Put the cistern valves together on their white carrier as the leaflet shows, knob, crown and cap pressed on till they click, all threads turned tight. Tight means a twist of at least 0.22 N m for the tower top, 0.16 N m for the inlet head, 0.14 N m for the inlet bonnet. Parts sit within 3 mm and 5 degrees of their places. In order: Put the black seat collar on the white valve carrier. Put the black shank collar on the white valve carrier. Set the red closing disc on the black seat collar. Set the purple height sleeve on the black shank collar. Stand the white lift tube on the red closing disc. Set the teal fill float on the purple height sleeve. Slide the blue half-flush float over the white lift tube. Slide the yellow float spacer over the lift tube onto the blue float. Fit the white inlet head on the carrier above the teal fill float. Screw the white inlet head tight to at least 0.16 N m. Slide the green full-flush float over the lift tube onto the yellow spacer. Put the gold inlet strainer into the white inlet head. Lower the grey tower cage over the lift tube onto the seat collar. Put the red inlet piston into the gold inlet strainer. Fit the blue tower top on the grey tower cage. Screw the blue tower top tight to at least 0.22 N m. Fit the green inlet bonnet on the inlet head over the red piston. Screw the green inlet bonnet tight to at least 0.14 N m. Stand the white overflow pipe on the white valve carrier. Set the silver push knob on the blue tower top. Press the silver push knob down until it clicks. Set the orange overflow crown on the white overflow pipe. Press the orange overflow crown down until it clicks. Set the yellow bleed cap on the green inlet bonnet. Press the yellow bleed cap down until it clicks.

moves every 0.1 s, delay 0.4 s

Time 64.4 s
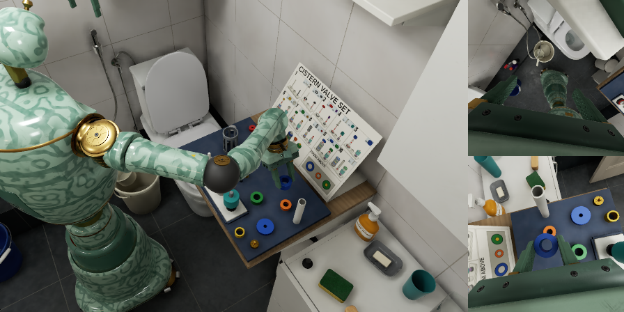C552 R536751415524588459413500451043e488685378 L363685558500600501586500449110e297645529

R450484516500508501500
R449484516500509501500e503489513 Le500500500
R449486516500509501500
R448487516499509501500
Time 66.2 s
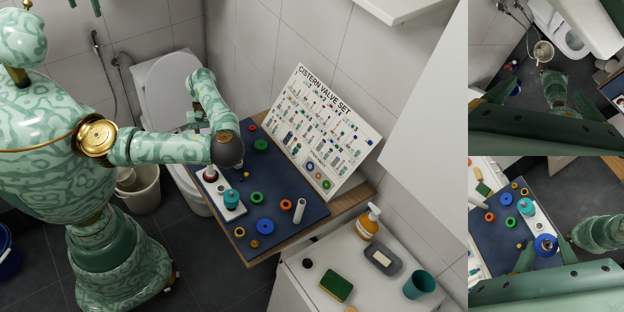C552 R477735436507588453401500483043e491679393 L363685558500600501586500449110e297645529

R500504500499500501500
R500508500498500503500
R501513500497500506500
R502516501495499509500
R502516501494500510500
R502513501495500509500
R501509500
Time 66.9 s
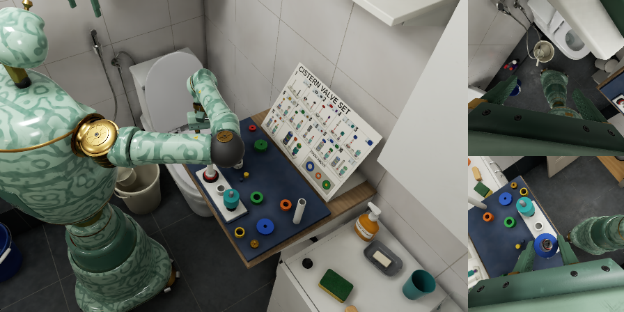C552 R477737436506588452401497484043e491680394 L363685558500600501586500449110e297645529

R500505500
R498502499500500500500
R497500498500500499500
R497500498503500496500
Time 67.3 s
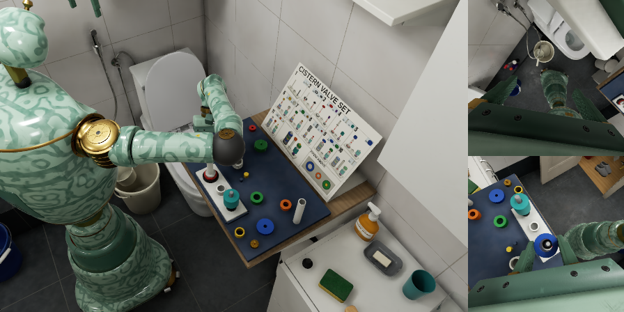C552 R478744437494584446403483484043e492682397 L363685558500600501586500449110e297645529

R498501499505500492500
R499502499506500490500
R499504499506500491500
R499510499504500494500
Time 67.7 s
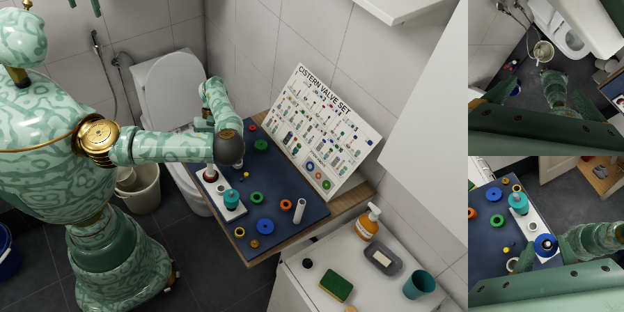C552 R477745436494583445403482484043e492683398 L363685558500600501586500449110e297645529

R500516500502500497500
R500523500e500507505
R500528500e500509506
R500528500e500509506
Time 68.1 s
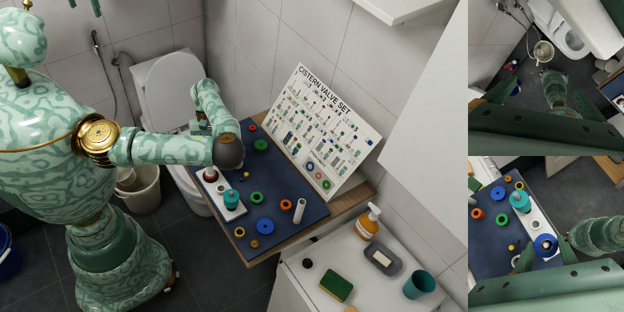C552 R477746436505588452402496483043e491684395 L363685558500600501586500449110e297645529

R500526499501500499500
R500519499
R500512500
R499505500
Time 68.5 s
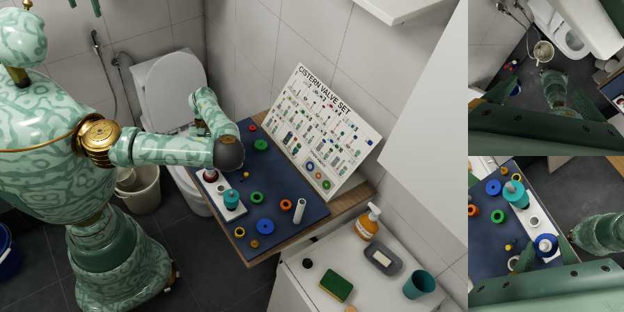C552 R477755436507588453401499483043e491687396 L363685558500600501586500449110e297645529

R499502500
hold
hold
R500500500500500500510
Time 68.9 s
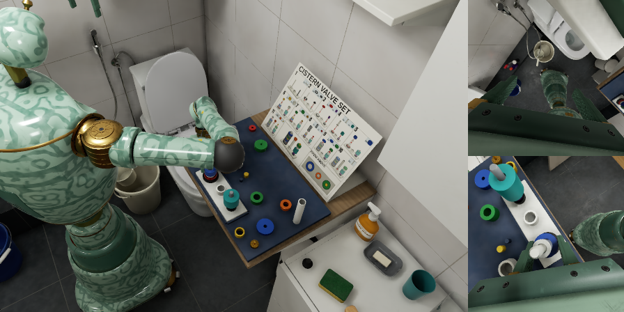C552 R477764436508588453401500483043e491690397 L363685558500600501586500449110e297645529

hold
hold
hold
R500494499500499500500
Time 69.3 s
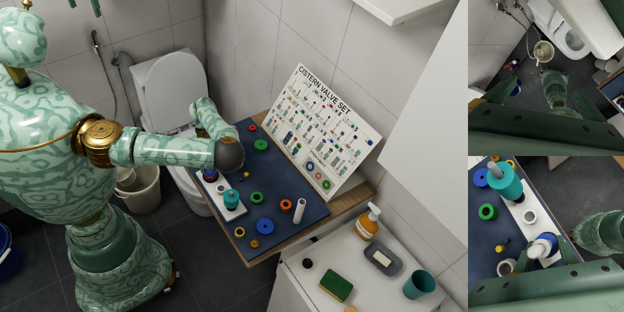C552 R477764436508588453401500483043e491690398 L363685558500600501586500449110e297645529

R500484499501498500500
R502474494503494501500
R506467486505488502500
R511467477507484502500
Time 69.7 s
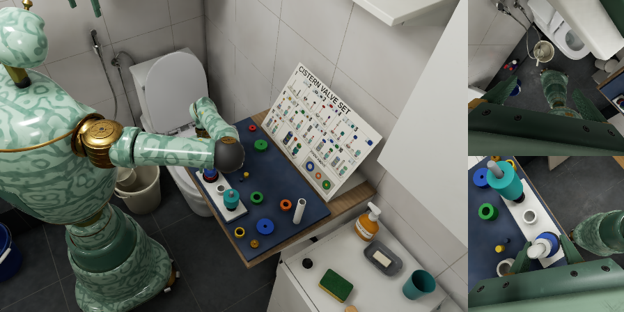C552 R477764436508588453401500483053e491690398 L363685558500600501586500449110e297645529

R515472468508483503500
R518480462507482503497
R519487459507482503500
R520493457507482504500
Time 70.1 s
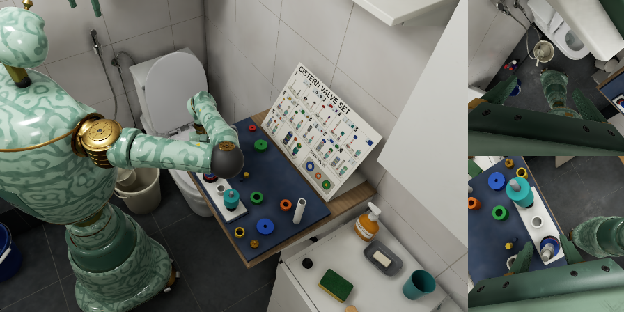C552 R478753433512591460404499471053e491686390 L363685558500600501586500449110e297645529

R521498456506482504500
R521503457505482505497e454514449
R520508458505482505500e455512459
R520515460506482505500
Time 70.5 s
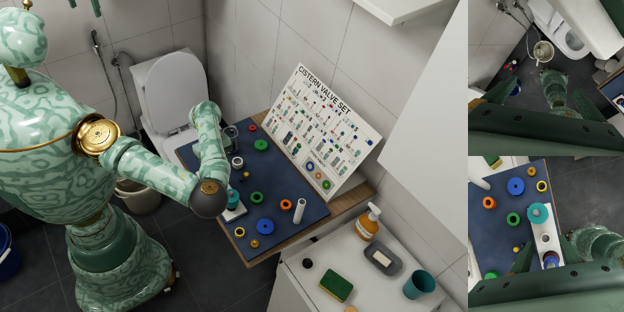C552 R485746417516595475415500448050e481688363 L363685558500600501586500449110e297645529

R518520462505482506500
R516526466504482506500
R514533471504482506500e482508491
R511535479504484506500e490510496
